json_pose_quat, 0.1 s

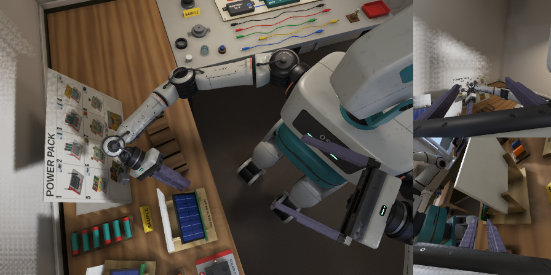R 487 -207 79, -37 75 -55, 58 -28 -77, 25. L 339 -9 437, 37 -93 -2, -90 -37 23, 128. Base. Camera 548 -33 895, -26 -28 -92, -75 66 1
{"right": {"position": [0.487, -0.207, 0.079], "rotation": [0.472, -0.801, -0.367, 0.012], "gripper": 0.025}, "left": {"position": [0.339, -0.009, 0.437], "rotation": [0.455, 0.635, -0.329, 0.530], "gripper": 0.128}, "base": [0.000, 0.000, 0.000]}

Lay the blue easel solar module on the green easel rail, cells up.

{"right": {"position": [0.461, -0.225, 0.099], "rotation": [0.473, -0.801, -0.367, 0.013]}}
